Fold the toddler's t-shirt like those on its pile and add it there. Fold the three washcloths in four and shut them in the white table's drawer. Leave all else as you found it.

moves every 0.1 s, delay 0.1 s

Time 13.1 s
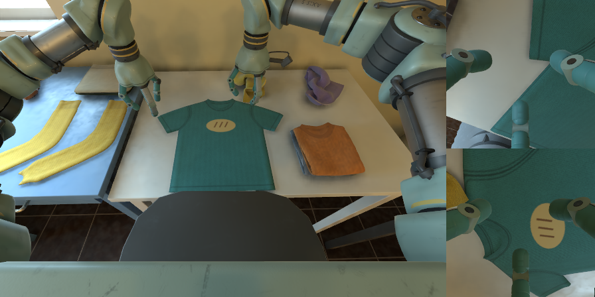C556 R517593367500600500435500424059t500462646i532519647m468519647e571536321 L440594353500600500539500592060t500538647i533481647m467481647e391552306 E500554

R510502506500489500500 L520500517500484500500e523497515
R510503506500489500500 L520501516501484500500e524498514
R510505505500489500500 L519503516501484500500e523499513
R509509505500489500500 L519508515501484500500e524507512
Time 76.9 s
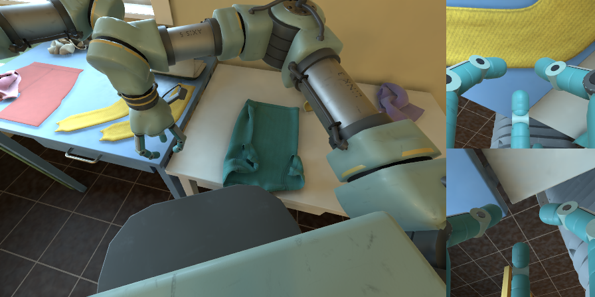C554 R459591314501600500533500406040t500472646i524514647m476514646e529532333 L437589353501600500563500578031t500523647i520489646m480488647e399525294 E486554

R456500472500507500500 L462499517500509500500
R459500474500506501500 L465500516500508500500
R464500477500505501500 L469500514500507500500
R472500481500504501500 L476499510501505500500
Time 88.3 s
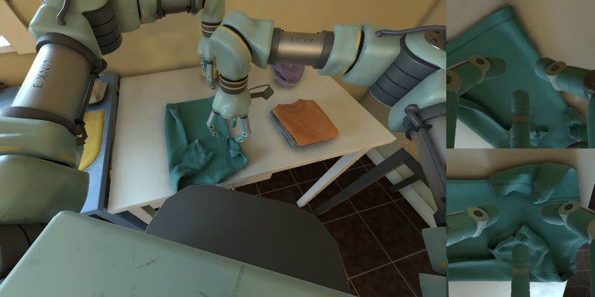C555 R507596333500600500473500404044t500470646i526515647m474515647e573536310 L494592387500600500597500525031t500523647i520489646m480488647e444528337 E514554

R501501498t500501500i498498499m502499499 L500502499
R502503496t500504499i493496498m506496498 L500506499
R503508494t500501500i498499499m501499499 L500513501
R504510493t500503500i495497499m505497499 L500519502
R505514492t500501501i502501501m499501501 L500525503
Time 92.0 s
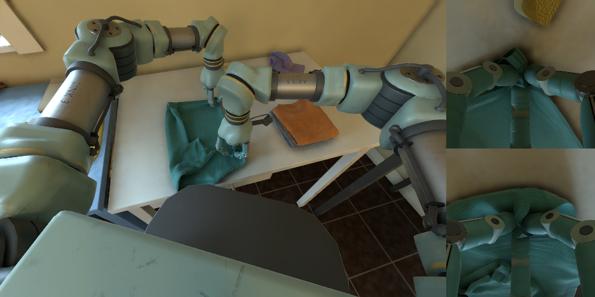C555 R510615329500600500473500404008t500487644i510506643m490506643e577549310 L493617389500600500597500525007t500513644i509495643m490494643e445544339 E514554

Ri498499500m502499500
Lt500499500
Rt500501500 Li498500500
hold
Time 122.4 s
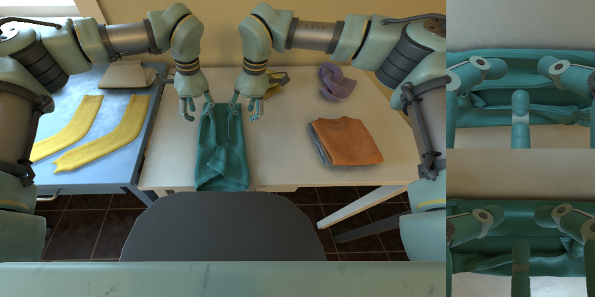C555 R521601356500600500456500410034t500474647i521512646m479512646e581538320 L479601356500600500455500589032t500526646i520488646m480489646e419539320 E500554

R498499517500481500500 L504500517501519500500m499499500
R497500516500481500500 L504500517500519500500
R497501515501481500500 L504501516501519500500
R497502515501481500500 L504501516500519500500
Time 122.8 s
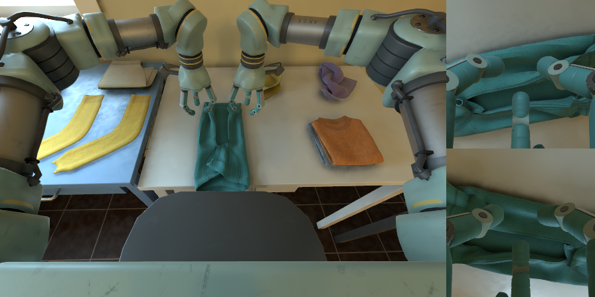C555 R520601363500600499478499403036t500474647i522513646m478513647e577537321 L481601362500600500477500597036t500526647i522487647m478487647e423538322 E500554

R497502515501481500500 L503502515501519500500
R497503515500481500500 L504503515500519500500
R497504515500481500500 L504504514500519500500
R497504514500481500500 L504504514500519500500
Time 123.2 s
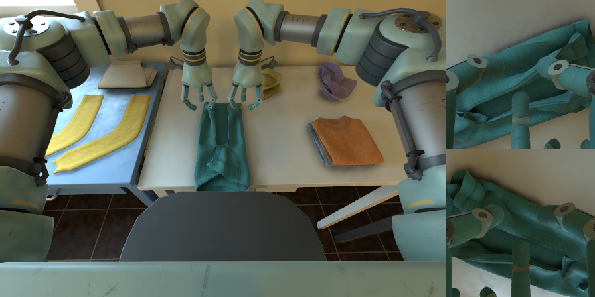C555 R519602368500600500500500400036t500474647i522513646m478513647e572537322 L482602368500600500499500600036t500526647i522487647m478487647e428538323 E500554

R497504514501481500500 L504504515501519500500
R497504513501481500500 L504504514501519500500
R497504513501481500500 L504505514501519500500
R497504513500481500500 L504504514500519500500
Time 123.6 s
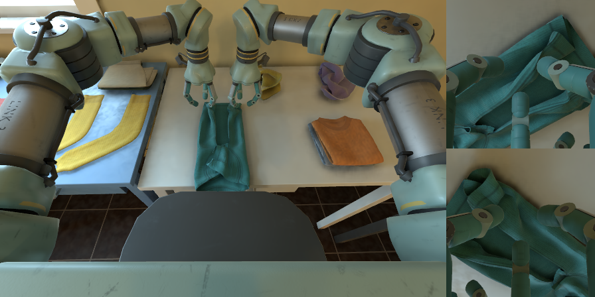C555 R518604374500600500523500403036t500474647i522513646m478513647e567538323 L484604374500600500522500598036t500526647i522487647m478487647e434539324 E500554

R498504513500483500500 L503504513500518500500
R498503511500485500500 L503503511500516500500
R499502509501488500500 L502502508501512500500
R498501506501491500500 L502501506501509500500
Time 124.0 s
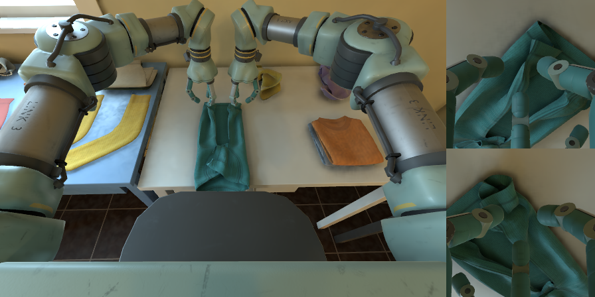C555 R517606378500600499543500410036t500474647i522513646m478513647e562539324 L485606379500600499543500590036t500526647i522487647m478487647e440540324 E500554

R499500502501494500500
hold
hold
hold
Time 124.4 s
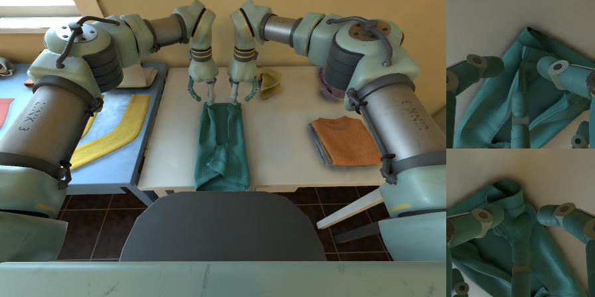C555 R516606380500600500551500414036t500474647i522513646m478513647e560540324 L485606381500600500550500587036t500526647i522487647m478487647e442541325 E500554

R500501499 L500501499
R500504500 L500504500
R500509502 L501509501
R500512503 L501512501
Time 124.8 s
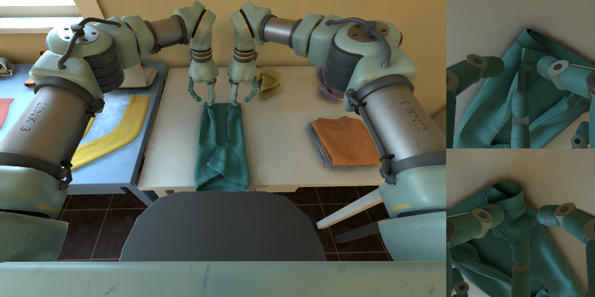C555 R516607381500600500551500414036t500474647i522513646m478513647e560540324 L485607381500600500550500587036t500526647i522487647m478487647e442541325 E500554

R500515502 L501515501
R499515501 L501515500
R500514500 L500514500
R500512499 L500512499
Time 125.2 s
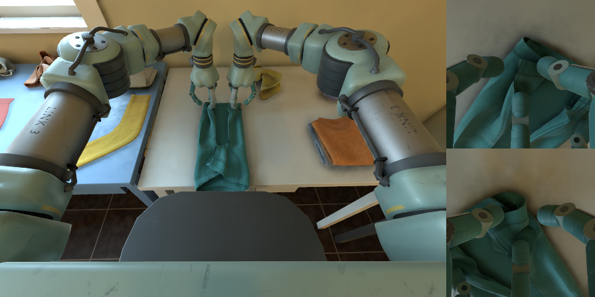C555 R516613382500600500551500414036t500474647i522513646m478513647e558544325 L486613382500600500550500587036t500526647i522487647m478487647e444545325 E500554

R500510499 L500510498
R500508498 L500508498
R500506498 L500506498
R500504498 L500504498
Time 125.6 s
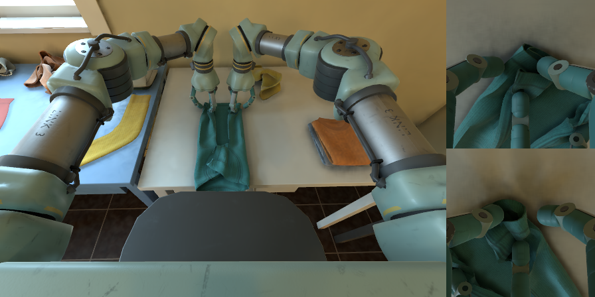C555 R516617382500600500551500414036t500474647i522513646m478513647e557547325 L486617382500600500550500587035t500526647i522487647m478487646e444547325 E500554

hold
hold
hold
Rt500502499i498498499m502498499 Lt500498499i497502499m500501500
Rt500506498i493496498m507496498 Lt500495498i493504497m505503498
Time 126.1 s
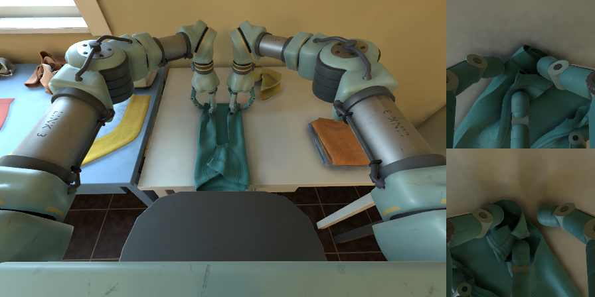C555 R518614382500600500552500414036t500474647i522513646m478513646e560544325 L488614382500600500548500587035t500526647i522487647m479487646e448545324 E500554

Rt500508497i490494496m510494496 Lt500492497i489506496m509505497
Rt500507498
R500499499t500505499i494497498m506496498 Lt500495499
Rt500503499i497498499 L500500498t500497500i497502499m504503499
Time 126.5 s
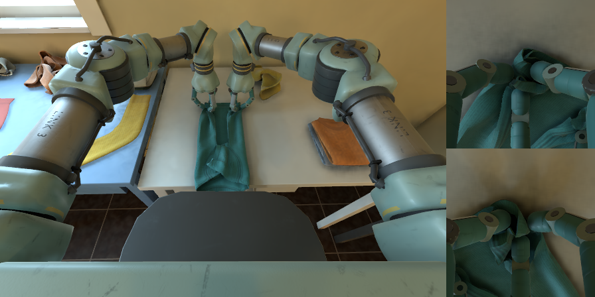C555 R516618382500600500551500414017t500482644i513508643m487508643e557548325 L486617382500600500550500587018t500518644i513492643m485491643e445548325 E500554

Rt500503500i497499500m503498500 Lt500497500i497502499
R499498498t500503500i498499500 Li497502499m503502499
Ri498499500 L501500498t500497499i497502499m503502499
R499499498t500503499i498498499m503499499 Li497502499m503502499
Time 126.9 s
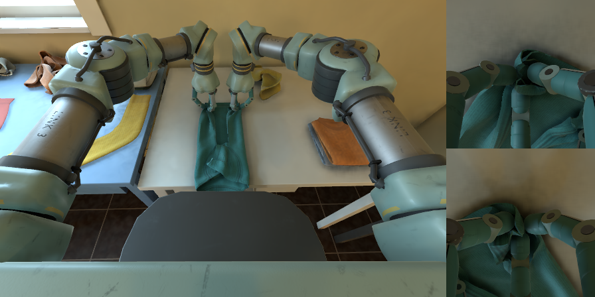C555 R516618382500600500551500414010t500485644i510506643m490506643e557548325 L486618382500600500550500587013t500516644i511494643m487493643e445548325 E500554

Ri497498499m503499499
R499499498 L501499499t500498500m503501500
Rt500502500
R498499498m502499500 L502499499t500497500m503501500
L502500498i497502499m503502499
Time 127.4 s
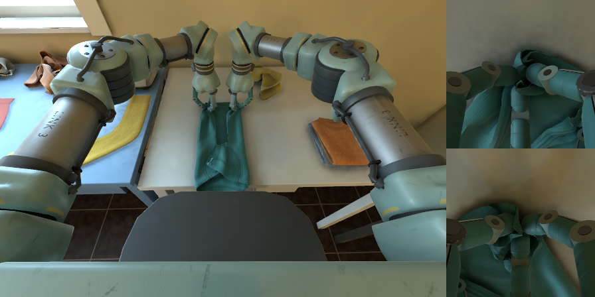C555 R515618382500600500551500414006t500488643i509505642m491505643e556548325 L487618382500600500550500587010t500514644i510494643m489493643e445548325 E500554

Rt500501500i497499499m503499499 L501500498t500497499i496502499
Rt500502500 Lt500497499m503502499
Rm503499499 Li496503499
Ri496498499 Lt500497499m503502499
Rm504498499 Li496503498
Rt500502500 Lt500496499
Rt500502499 Li495503498m503502499
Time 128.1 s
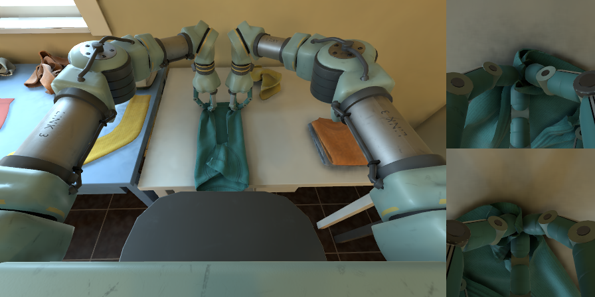C555 R515618382500600500551500414004t500489644i509504643m491504644e556548325 L487618382500600500550500587007t500513645i509494644m491494643e446548325 E500554

Rt500503499i495498498m505498498
Lm504503499
Lt500496498
Rt500503499
Lm504503498
Li494504497
R500497498i494497498m506498497 L500499498
R500495498 L500497497
R500491497 L500493497t500495498
R501487497t500504498m506497497 L500488496
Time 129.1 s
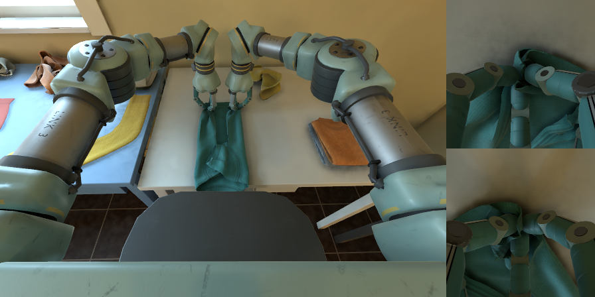C555 R515617382500600500551500414004t500490645i509504644m491504644e556547325 L487617382500600500550500587006t500512645i509495644m491495644e445548325 E500554

R501483496 L500483495
R501480495i494497497 L500479495m505503498
R500478493 L500477494
R500477493 L500477494
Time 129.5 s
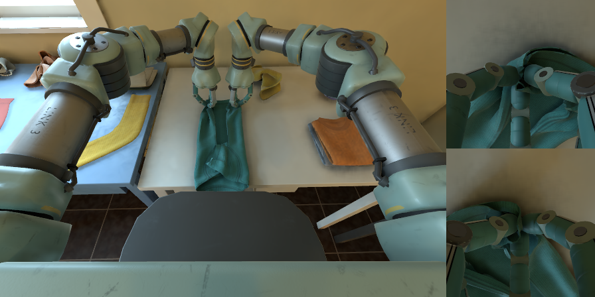C555 R515612381500600500551501414004t500490645i508504644m491504644e557544325 L487612381500600500550500587005t500511645i508495644m491495644e444545325 E500554

R500478492501500500500 L500478492501500500500
R500479490503500500500 L500479490503500500500
R500480488504500500500 L499479488505500500500
R500480486505500500500 L499480486505500500500
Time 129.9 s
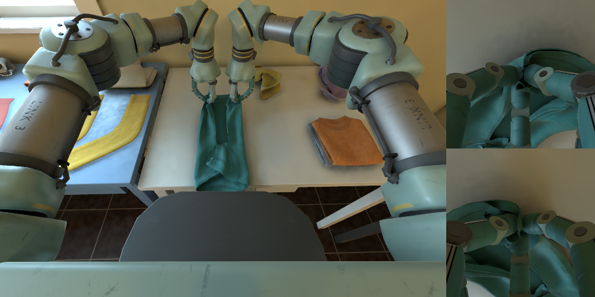C555 R515605379500600502551502414004t500490645i508504644m491504644e560539324 L487605379500600502550498587005t500511645i508495644m491495644e441540324 E500554

R500480485505500500500 L499480485505500500500
R500481484505500500500 L499481484505500500500
R500482483505500500500 L500482483505500500500
R500483482505500500500 L499483482505500500500e484494496
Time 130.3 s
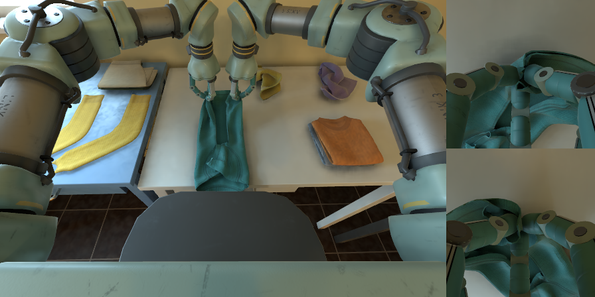C555 R515599375500600509551507414004t500490645i509504644m491504644e567534323 L487598374500600509550492586005t500511645i508495644m491495644e434535323 E500554

R500484481505500500500 L500485482504500500500
R500486481504500500500 L499486482504500500500
R500487481504500500500 L500487481504500500500
R500488481504500500500 L500488480504500500500
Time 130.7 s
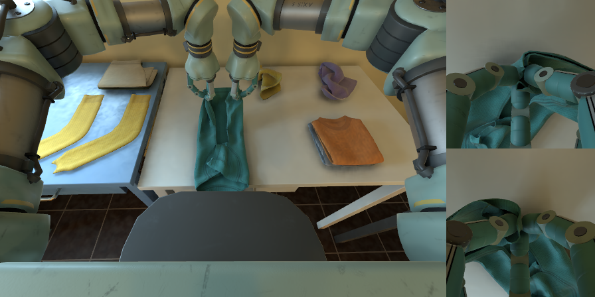C555 R515593369500599514551512415004t500490645i509504644m491504644e573529321 L487593369500599514550488586005t500511645i508495644m491495644e429532322 E500554

R500489480504500500500 L500489479504500500500
R500490479504500500500 L499489479504500500500
R500490478504500500500 L499490479504500500500
R500491477504500500500 L500491478504500500500
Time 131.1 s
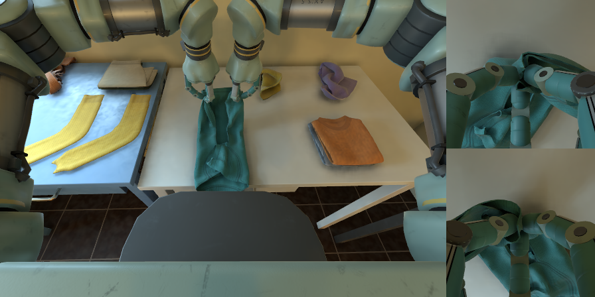C555 R515590362500598519551517415004t500490645i509504644m491504644e577526319 L487590362500598519550483585005t500511645i508495644m491495644e424529320 E500554

R500491479504500500500 L500491479504500500500
R500492480504500500500 L500491480504500500500
R500493484 L499492484503500500500
R500494487502500500500 L499494487502500500500
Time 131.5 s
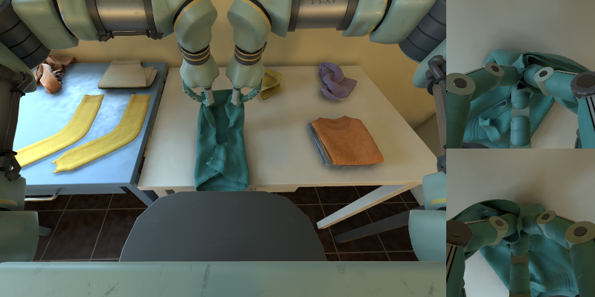C555 R515587356500597524551521416004t500490645i509504644m491504644e580523317 L486587356500597524550479584005t500511645i508495644m491495644e421526318 E500554

R500496492 L500496491
R500497495 L500498495501500500500
hold
hold
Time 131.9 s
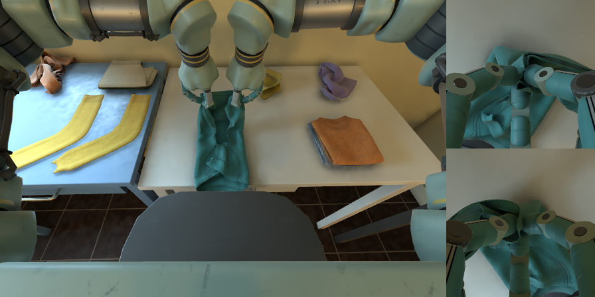C555 R517583353500597525552522417004t500490645i509504644m491504644e584519317 L489583352500597526549478585005t500511645i508495644m491495644e422522316 E500554

hold
R500499499501500500500
hold
hold
hold
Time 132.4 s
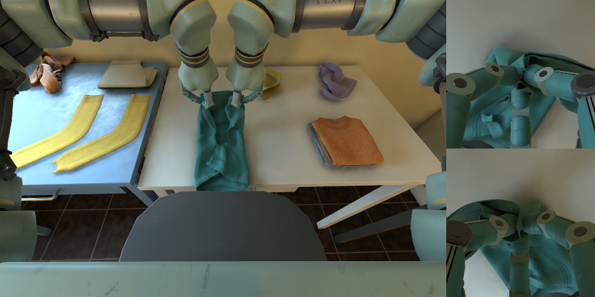C555 R515586353500597526550523417004t500490645i509504644m492504644e581522317 L486586353500597526550478584005t500511645i508495644m491495644e419525318 E500554

R500498496 L500498496501500500500
R500498492501500500500 L500498493502500500500
R500498487503500500500 L500498487503500500500
R500498483504500500500 L499498483504500500500
R500498479505500500500e505501499 L499498479505500500500
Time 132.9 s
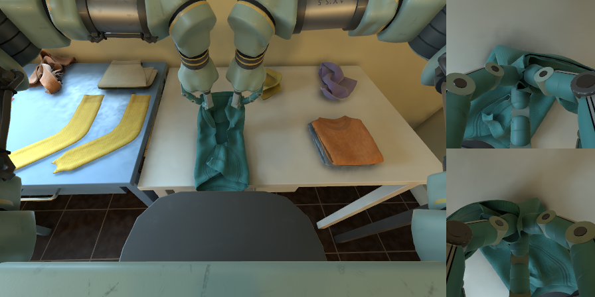C555 R515586351500596527550524417004t500490645i509504644m492504644e582522316 L486586351500596527550476583005t500511645i508495644m491495644e419525317 E500554

R500498476506500500500e505501499 L499498477506500500500
R500498475506500500500 L499498475506500500500
R501499475506500500500 L499498475506500500500
R500498477506500500500 L498498476505500500500
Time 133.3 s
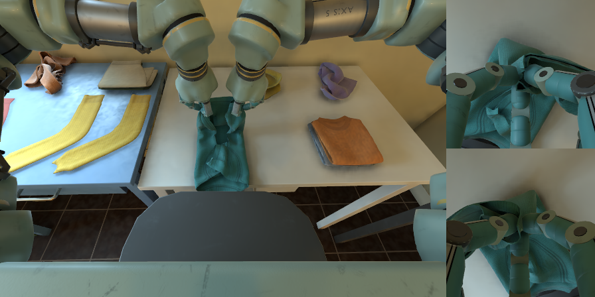C555 R517583344499594534552529419004t500490645i509504644m492504644e587518316 L489583344500594534549471582005t500511645i508495644m491495644e420521315 E500554

R500498479505500500500 L499498479505500500500
R500498483504500500500 L499498483504500500500
R500498487 L499498487
hold
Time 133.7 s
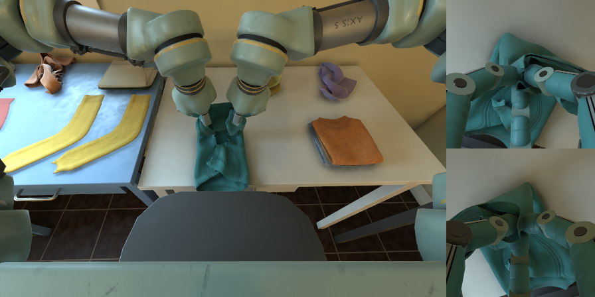C555 R518583337499592540552534421004t500490645i509504644m492504644e587517316 L488583337500592539549466580005t500511645i508495644m491495644e419519314 E500554

R500499496
hold
hold
L500499499501500500500
hold
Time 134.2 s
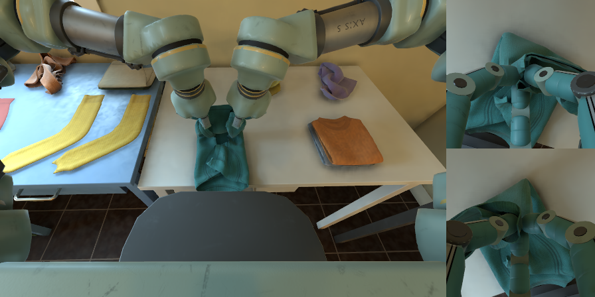C555 R518583336499592540552535422004t500490645i509504644m492504644e587516316 L488582335500592540549465580005t500511645i508495644m492495644e419519314 E500554

R500499500 L501499500 B499500500
R500499502 L501499501 B498500500
R500498503501500500500 L500499503 B496500500
R500498504 L500499503 B495500500
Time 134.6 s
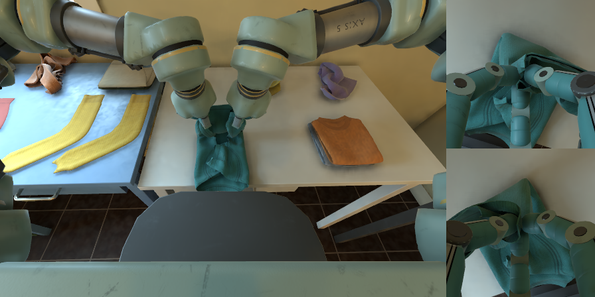C555 R518583336499592540552535422004t500490645i509504644m492504644e587517315 L488583335500591541549464580005t500511645i508496644m492495644e420519314 E500554

R500498505 L500498505 B494500500
R500499506 L500498506 B494500500
R501499508 L500499508 B493500500
R501499509 L500499509 B492500500
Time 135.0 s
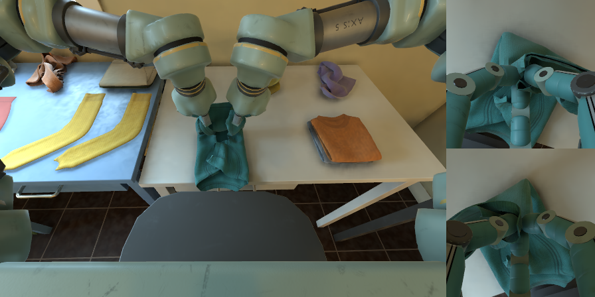C555 R518582338499591541552535422004t500490645i509504644m492504644e587517315 L488582337500591541549464580005t500511645i508496644m492495644e419519314 E500554

R500499511 L500499510 B491500500
R500499511 L500498511 B490500500
R500499512 L500499512 B489500500
R500498513 L500499514 B488500500
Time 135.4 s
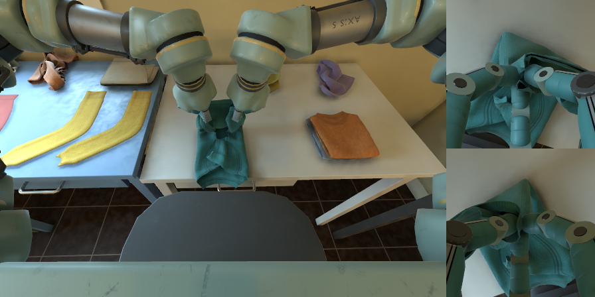C555 R512590339500591541550535421004t500490645i509504644m492504644e581525311 L483590339501591541550465579005t500511645i508496644m492495644e413527313 E500554

R500498514 L500499515 B487500500
R500498515 L500498516 B486500501
R500499516 L500498516 B486500501
R500499517 L501498516 B485500500
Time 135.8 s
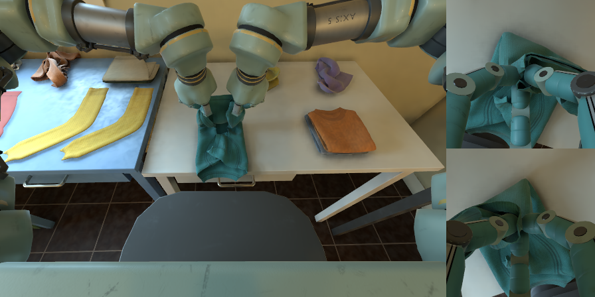C554 R512585348500591541551535422004t500490645i509504644m492504644e581521317 L482585348500591541549465580005t500511645i508496644m492495644e413523316 E500554

R500499518 L501499518 B485500500
R501499518 L501499518 B484500500
R500498519 L500499519 B484500500
R500499519 L500499519 B483500500
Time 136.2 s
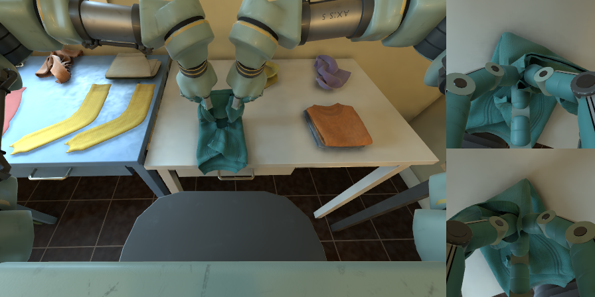C554 R514589356500591541550535421004t500490645i509504644m492504644e582525318 L484588356500591541550465579005t500511645i508496644m492495644e416527319 E500554

R500498520 L500498520 B483500500
R501499520 L500499520 B483500500
R501498521 L500498520 B483500500
R500499521 L500499521 B482500500
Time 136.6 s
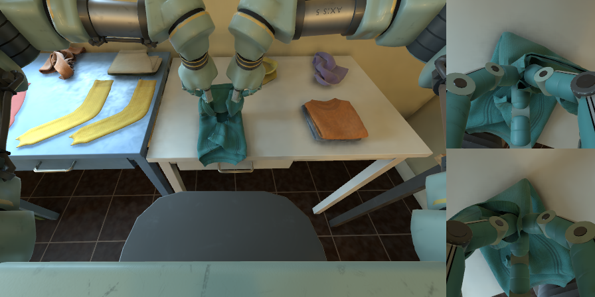C554 R509582363500591541551535421004t500490645i509504644m492504644e576519319 L479582363500591541550465579005t500511645i508496644m492495644e412521320 E500554

R500499521 L500499521 B482500500
R500499520 L500499520 B482500500
R501498521 L500498520 B482500501
R501498521 L501499521 B482501501
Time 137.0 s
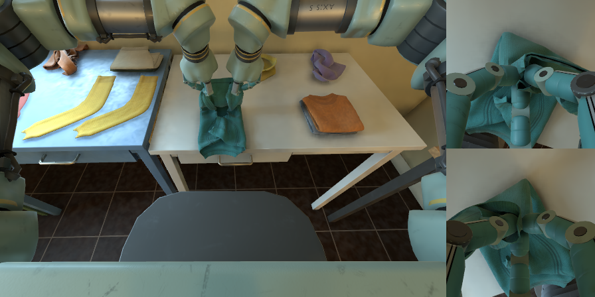C555 R512587370500591541551535421004t500490645i509504644m492504644e577525319 L483586370500591541550465579005t500511645i508496644m492495644e418527320 E500554

R500498521 L500498521 B483501500
R500499520 L500499521 B483500500
R500499520 L500498520 B483500500
R501499519 L501499519 B483500500
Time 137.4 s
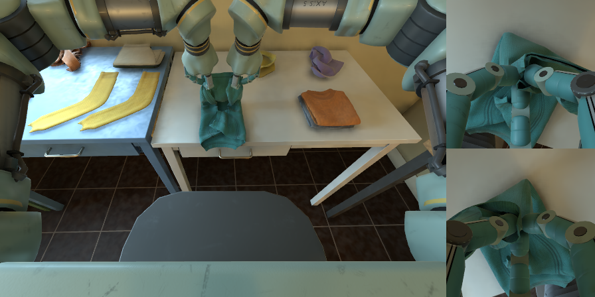C555 R514584376500591541551535422004t500490645i509504644m492504644e576524319 L484584375500591541549465580005t500511645i508496644m492495644e422526319 E500554

R500498518 L501498518 B484500500
R500498518 L500499518 B485500500
R500498518 L500499518 B485500500
R501499518 L500499518 B485500500
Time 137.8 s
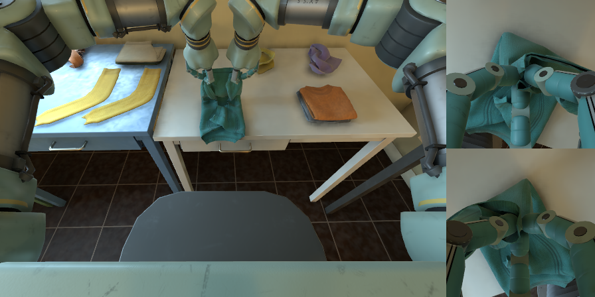C554 R514584385500591541551535421004t500490645i509504644m492504644e573526323 L485584385500591541549465579005t500511645i508496644m492495644e426527322 E500554

R500499516 L500498516 B486500500
R500498514501501500500 L501498514 B487500500
R500498514 L500498514 B488500500
R500499513 L500499513 B489500500
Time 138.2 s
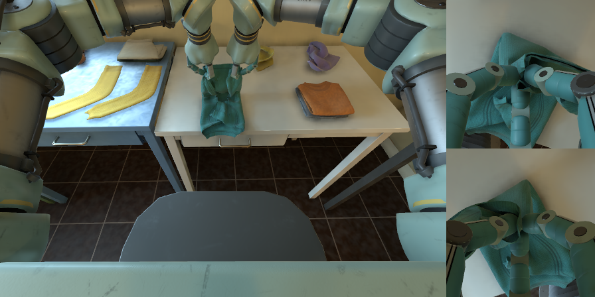C554 R510583391499591541551535422004t500490645i509504644m492504644e566526324 L481583391500591541549465580005t500511645i508496644m492495644e426527323 E500554

R500499512 L500498512 B489500500
R501499511 L500499511 B490500501
R501498510 L500498510 B491500501
R500498509 L500499509 B492500500
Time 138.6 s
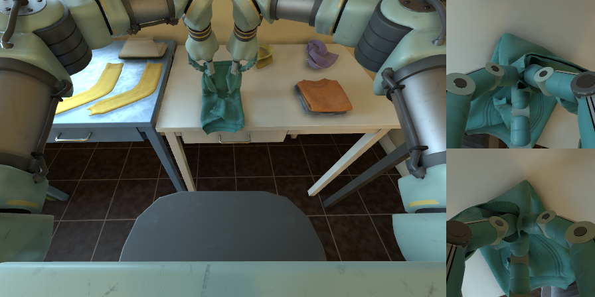C555 R514582394500591541550535421004t500490645i509504644m492504644e566526322 L484582394500591541550465579005t500511645i508496644m492495644e432527322 E500554

R500499508 L500499508 B493500500
R500498506 L500499506 B494500500
R500498505 L500498505 B495500500
R500498504 L500499504 B496500500
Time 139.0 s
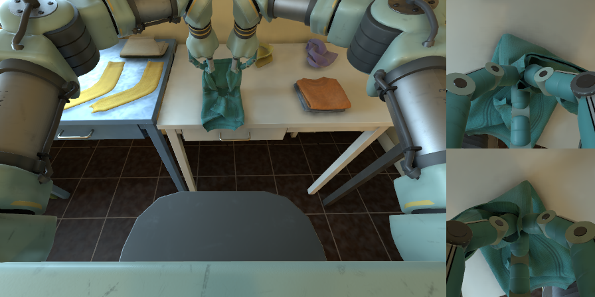C555 R511584398500591541551535422004t500490645i509504644m492504644e561529323 L482584397500591541549464580005t500511645i508496644m492495644e432530322 E500554

R500499502 B497500500
R500499501 L500499501
hold
hold
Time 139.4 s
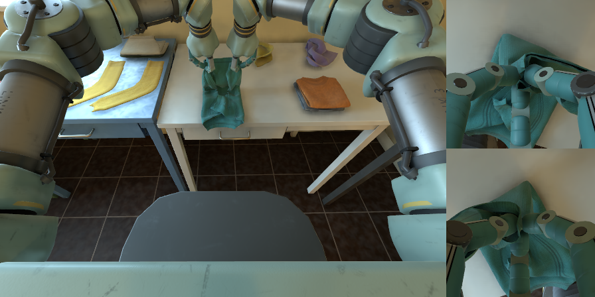C555 R511584399500591541551536422004t500490645i509504644m492504644e560529324 L482584399500591541549464580005t500511645i508496644m492495644e434531323 E500554

hold
hold
hold
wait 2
R500500496 L500500496
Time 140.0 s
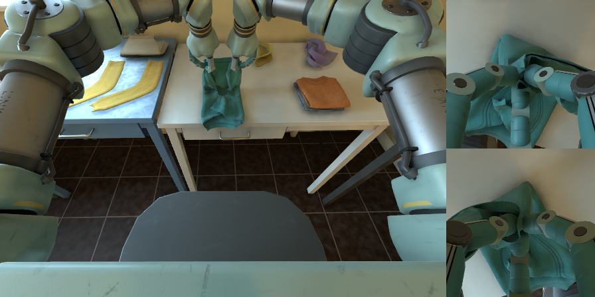C555 R511584400500591541551536422004t500490645i509504644m492504644e560529324 L482584399500591541549464580005t500511645i508496644m492495644e434531323 E500554

R500501493501500500500 L500501493501500500500
R500502489502500500500 L500502489502500500500
R501503485503500500500 L500503485503500500500
R501504481503500500500 L500503481503500500500
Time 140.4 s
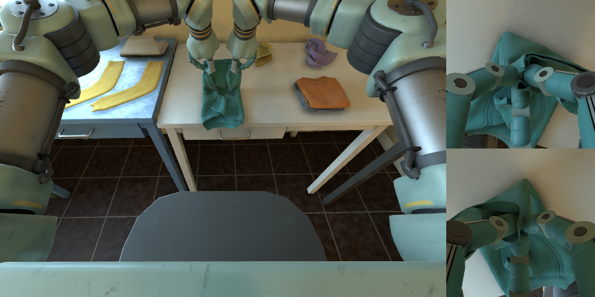C555 R511585397500591542551537422004t500490645i509504644m492504644e562529323 L482585397500591542549463579005t500511645i508496644m492495644e432531323 E500554

R501504478504500500500 L499504479504500500500
R500505477504500500500 L499505477504500500500
R500505477504500500500 L499506477504500500500
R500506477504500500500 L500506477504500500500
